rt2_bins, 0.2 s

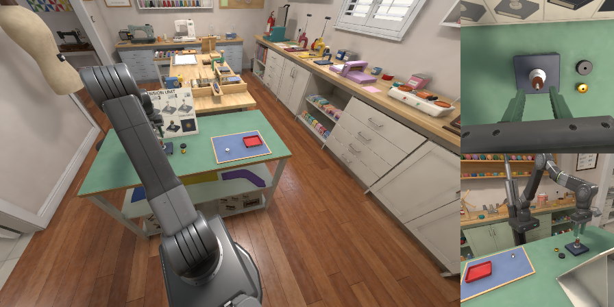R 695 4 120, 0 0 -100, -21 -98 0, 38. Base. Camera -97 -38 675, 61 -33 -72, -47 -88 0

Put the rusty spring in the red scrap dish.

0 128 129 112 128 128 128 166 128 128 128
